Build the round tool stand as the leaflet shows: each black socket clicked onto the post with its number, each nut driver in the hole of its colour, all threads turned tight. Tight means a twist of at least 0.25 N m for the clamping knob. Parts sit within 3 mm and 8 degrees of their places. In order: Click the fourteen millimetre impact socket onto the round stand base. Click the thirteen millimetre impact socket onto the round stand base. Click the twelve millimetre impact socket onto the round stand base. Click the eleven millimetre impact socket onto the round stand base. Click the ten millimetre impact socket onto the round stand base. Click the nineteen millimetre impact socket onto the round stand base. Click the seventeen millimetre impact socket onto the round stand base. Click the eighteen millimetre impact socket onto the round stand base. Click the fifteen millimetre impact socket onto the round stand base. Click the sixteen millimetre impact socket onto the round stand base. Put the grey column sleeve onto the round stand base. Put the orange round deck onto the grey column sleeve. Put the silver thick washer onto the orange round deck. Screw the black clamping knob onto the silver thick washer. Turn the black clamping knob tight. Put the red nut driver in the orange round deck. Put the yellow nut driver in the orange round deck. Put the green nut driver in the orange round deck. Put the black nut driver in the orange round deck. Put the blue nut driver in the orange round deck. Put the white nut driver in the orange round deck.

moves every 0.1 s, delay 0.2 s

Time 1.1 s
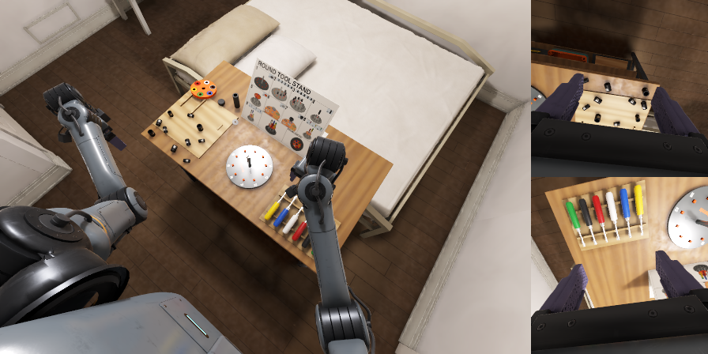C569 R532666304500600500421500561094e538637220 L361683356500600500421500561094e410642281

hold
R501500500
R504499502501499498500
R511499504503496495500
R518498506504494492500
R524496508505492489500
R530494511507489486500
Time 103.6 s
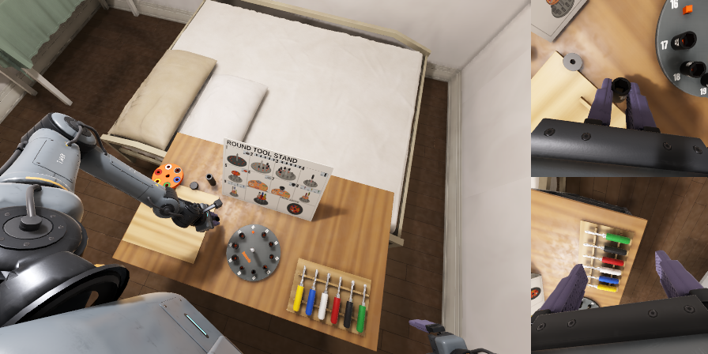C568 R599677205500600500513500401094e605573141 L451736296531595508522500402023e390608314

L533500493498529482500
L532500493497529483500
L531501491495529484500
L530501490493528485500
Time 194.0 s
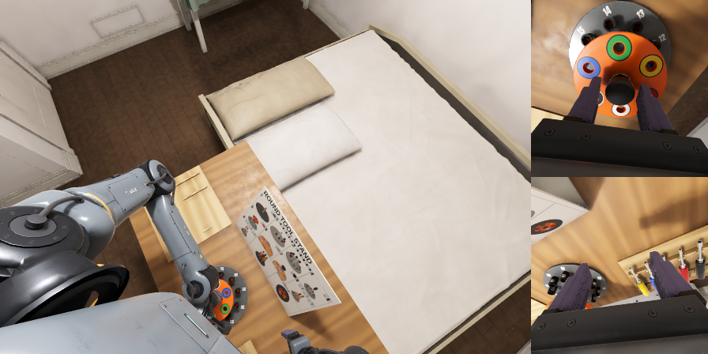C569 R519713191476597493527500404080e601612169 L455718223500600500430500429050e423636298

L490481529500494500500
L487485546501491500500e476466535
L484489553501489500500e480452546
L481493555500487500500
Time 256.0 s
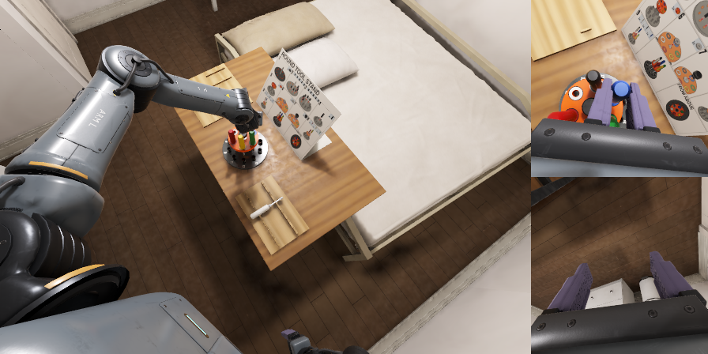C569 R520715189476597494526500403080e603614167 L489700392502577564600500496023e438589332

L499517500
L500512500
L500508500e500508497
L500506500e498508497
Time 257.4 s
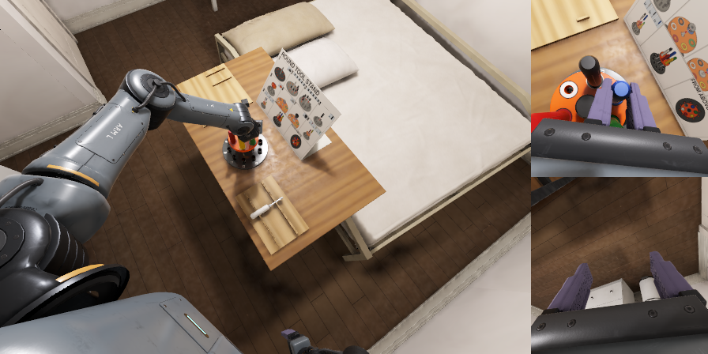C569 R520715189476597494526500403080e603614167 L489710392503577564600500496034e441598329

hold
L500495500
L500487500
L500480500
L500475498499498500500
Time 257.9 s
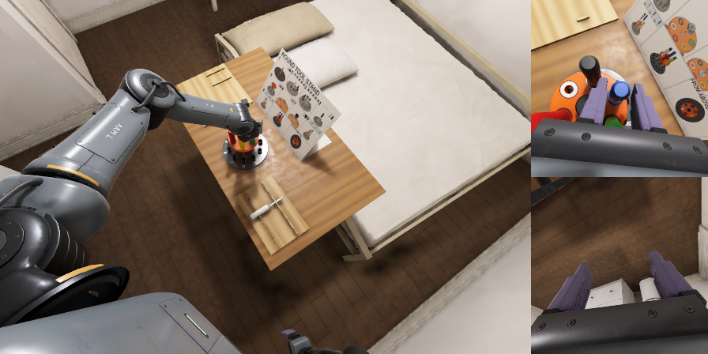C569 R520715189476597494526500403080e603614167 L489709392503577564600500495034e439596330

L500477491495494500500
L500482482491488500500
L500489473487482499500
L500494466484477497500
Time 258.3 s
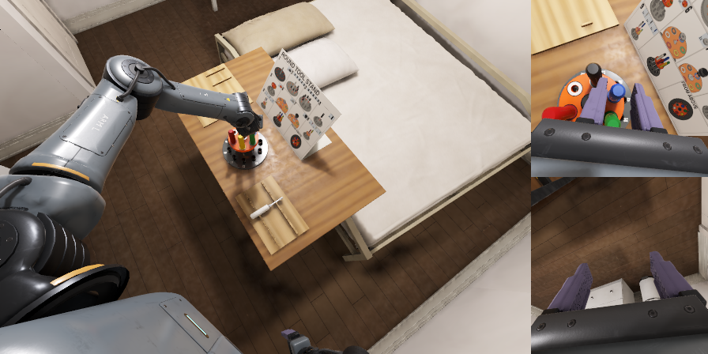C569 R520715189476597494526500403080e603614167 L489699389499580560600500502034e436590332

L500497462482474496500
L500499459481473494500e507503499
L500502458481472492500
L500503458482472490500
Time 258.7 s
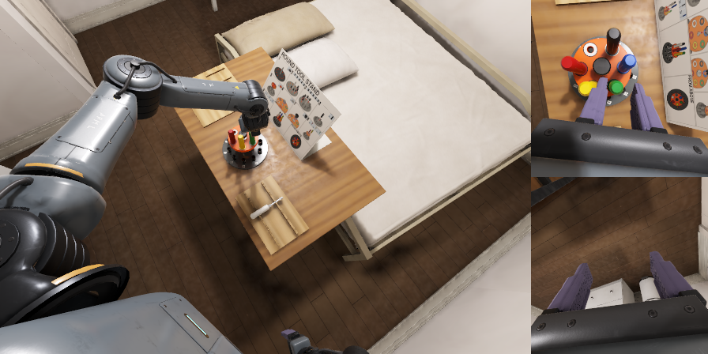C569 R520715189476597494526500403080e603614167 L489696374487592536593499536034e438592331

L501505457483472488500
L501507458485472487500
L501509458486472485500
L502510458488472483500
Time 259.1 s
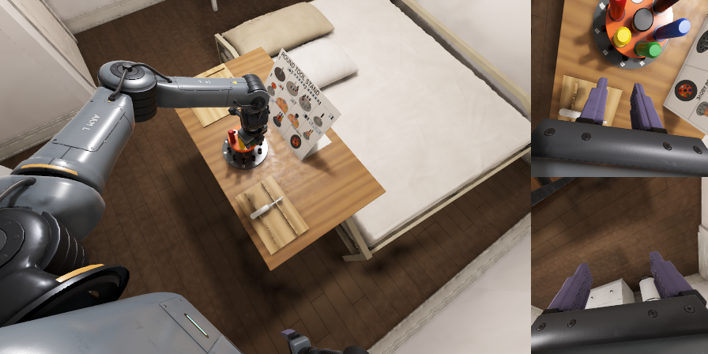C569 R520715189476597494526500403080e603614167 L489697356494600507571499571034e430595330

L502511459490472482500
L502512460492473481500
L502513462494474481500
L502514464496475482500e461506481
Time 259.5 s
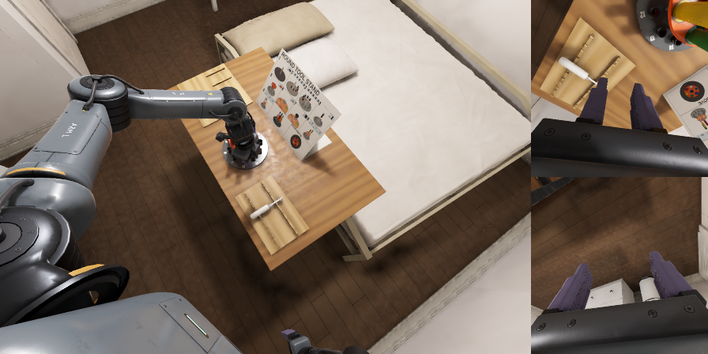C569 R520715189476597494526500403080e603614167 L490701338519598494535499594034e411600325

L502515467498477483500e467505482
L502515469499478484500
L501516471500480485500
L501517473502481485500
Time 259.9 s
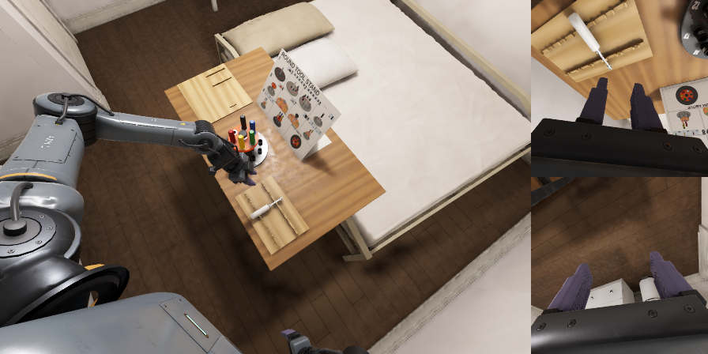C569 R520715189476597494526500403080e603614167 L491707323544590501500499600034e397603317

L501519475503482486500
L500521475504482488500
L500525477504483489500
L499531477505483489500
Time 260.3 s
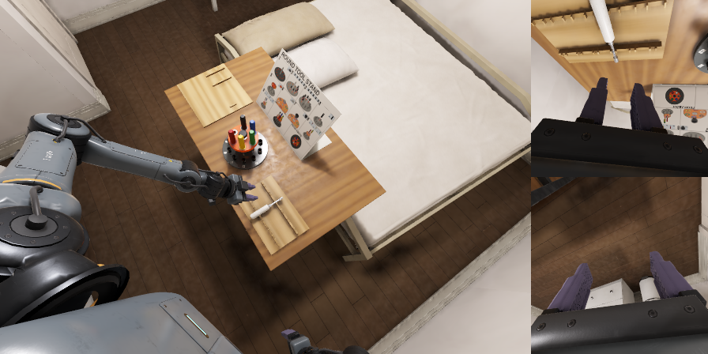C569 R520715189476597494526500403080e603614167 L492715312560578518472500596034e392612308

L499535480505485490500
L499537483504489492500
L499533489504492495500
L499526494e516520483
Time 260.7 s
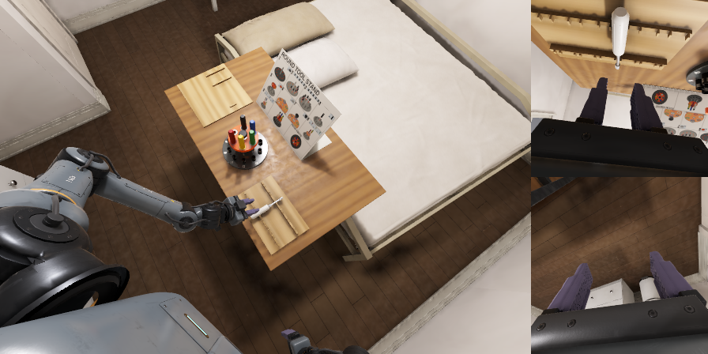C569 R520715189476597494526500403080e603614167 L492728303564567536451501587034e398629295

L499516497
hold
L499502499
hold
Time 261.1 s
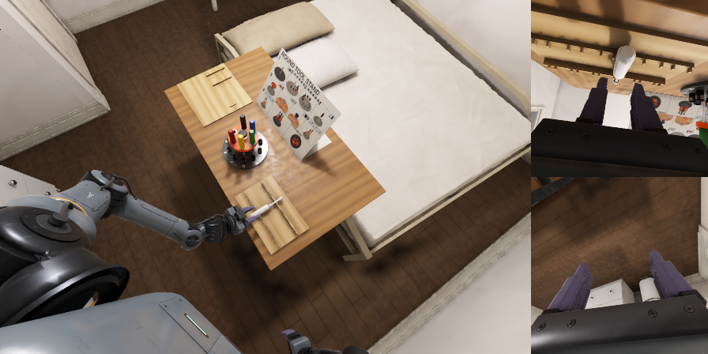C569 R520715189476597494526500403080e603614167 L492737301565564541446500584034e402635290

hold
L500510501
L499521501499499500500
L500524499
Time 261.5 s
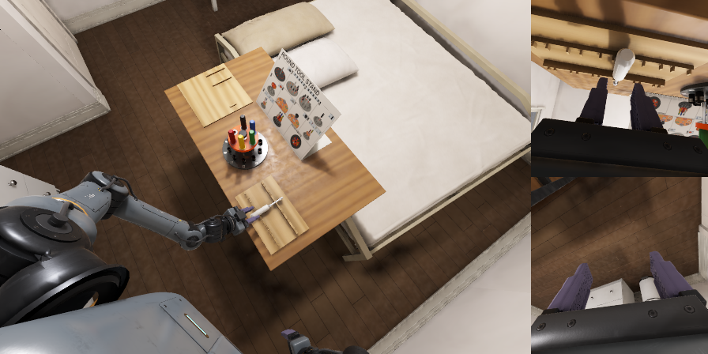C569 R520715189476597494526500403080e603614167 L492738301564564541446500584034e403636289

L500522499500500500466
L500513500
L500504500
hold
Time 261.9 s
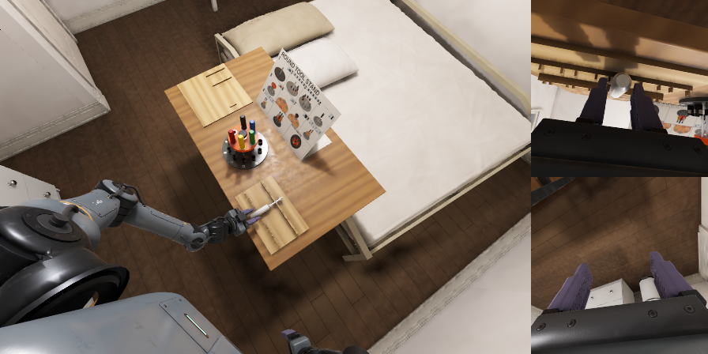C569 R520715189476597494526500403080e603614167 L492748301564564541446500584034e408640284

hold
hold
L500499500
L500492500
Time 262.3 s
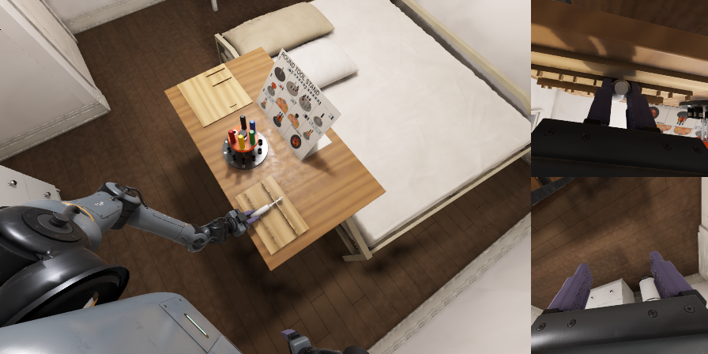C569 R520715189476597494526500403080e603614167 L492748301564565541446500584023e408640284

L500484501
L499476501500501500500
L497470502499502501500e483481520
L492464504498506504500
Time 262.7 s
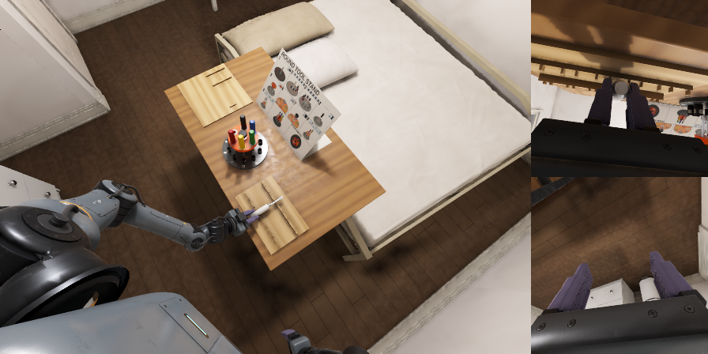C569 R520715189476597494526500403080e603614167 L491744301564565541446500584023e404637288

L487460506497511506500
L481461508495515509500
L478465510495519512500
L477469512495521513500
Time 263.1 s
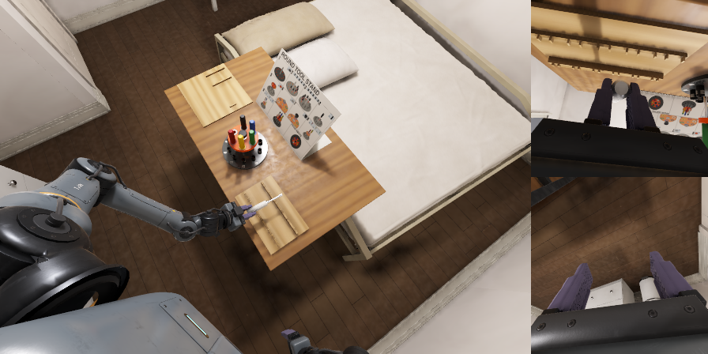C569 R520715189476597494526500403080e603614167 L487727303563571531456500590023e392620301

L477474512496521514500
L477477513497521515500
L477479514498521516500
L477481516499522517500
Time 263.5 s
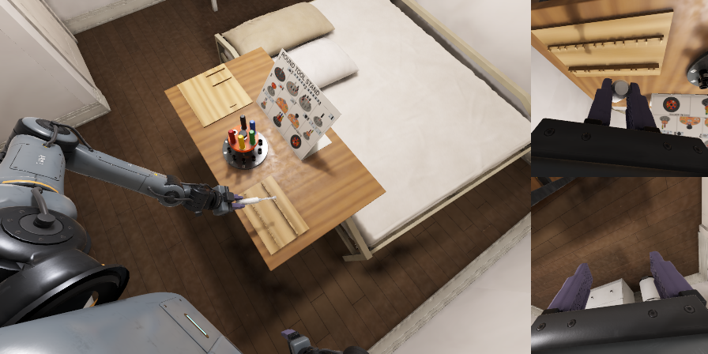C569 R520715189476597494526500403080e603614166 L477715308553584509485499599023e386601310

L478482517500523517500
L478482519502524517500
L478483522505525518500
L478483524507527519500
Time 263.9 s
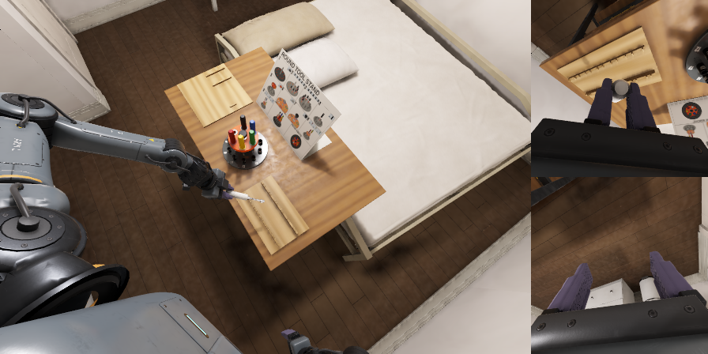C569 R520715189476597494526500403080e603614167 L467706314531595495519499598023e387593315

L480483526508528519500e521496515
L481484529511529518500
L483484532514530517500
L484485533515529516500
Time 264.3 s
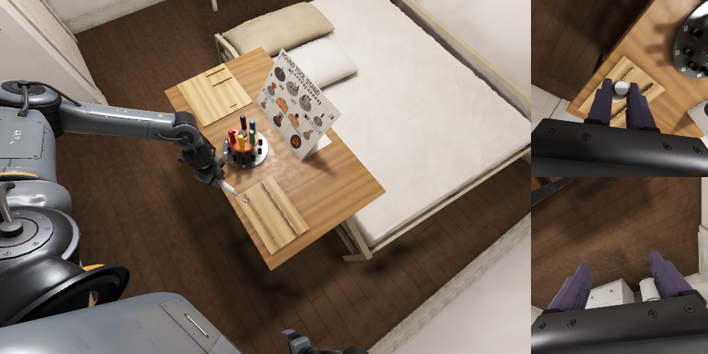C569 R520715189476597494526500403080e603614167 L458698325503600499557499582023e394590320

L488486534516529514500
L491487536517528511500
L494488536518526509500
L496489535516523507500
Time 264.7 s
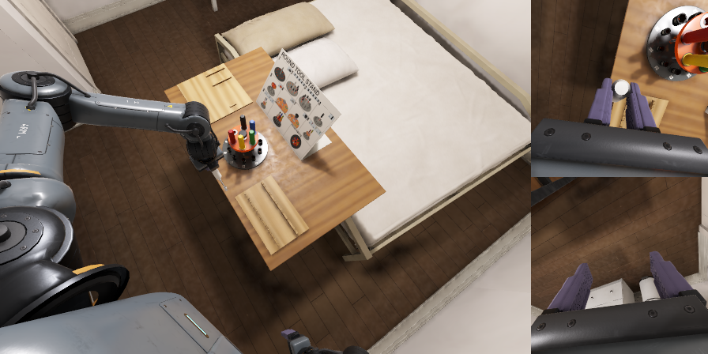C569 R520715189476597494526500403080e603614167 L452692340487596525587499549023e396589322

L500491533514521504500
L502492533513519502500
L504492533512516502500
L508492539511514501500
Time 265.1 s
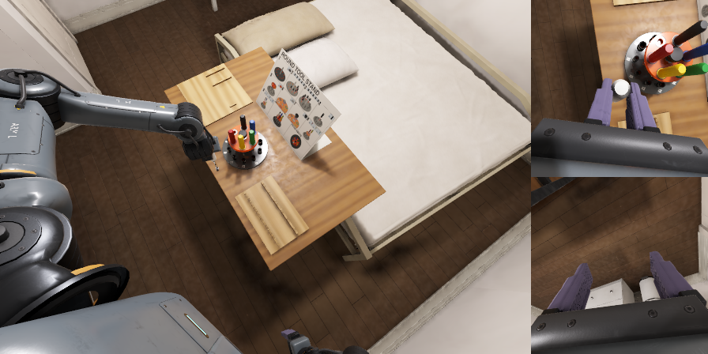C569 R520715189476597494526500403080e603614167 L451687355492586550599499517023e390586319

L513492545509513500500
L520493551506508499500
L526495554503504499500e527505515
L529499547e532509516
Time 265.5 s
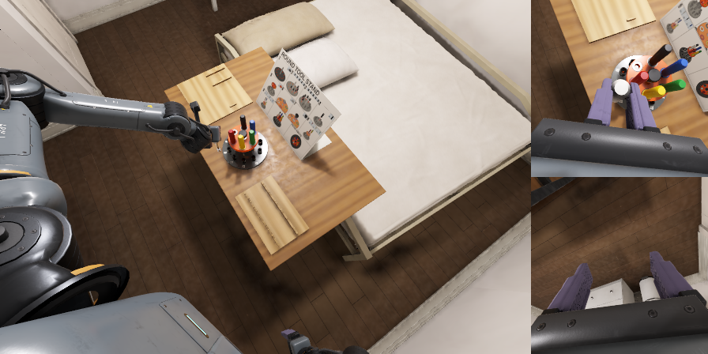C569 R520715189476597494526500403080e603614167 L455684372502578563600500497023e390585320

L525502537e530510513
L516509521
L508511510
L502509503
